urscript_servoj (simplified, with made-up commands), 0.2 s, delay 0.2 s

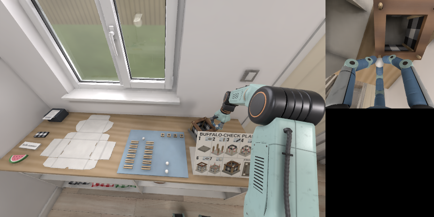R joints 14 41 81 2 51 -11, 558 -143 164, 1 0 -100, 100 -8 1, 16, tips 0 -17 146, 14 8 146, -14 8 146. Torso joints 284. Base. Camera 54 215 790, 73 5 -69, 6 -100 0
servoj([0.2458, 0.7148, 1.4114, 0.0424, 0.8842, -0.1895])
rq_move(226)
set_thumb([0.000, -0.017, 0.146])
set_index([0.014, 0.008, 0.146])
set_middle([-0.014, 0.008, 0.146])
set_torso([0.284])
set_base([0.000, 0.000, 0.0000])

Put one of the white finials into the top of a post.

servoj([0.2431, 0.7356, 1.4075, 0.0426, 0.8675, -0.1874])
rq_move(252)
set_thumb([0.000, -0.005, 0.140])
set_index([0.000, -0.001, 0.138])
set_middle([0.001, 0.000, 0.137])
set_base([0.000, 0.000, -0.0001])
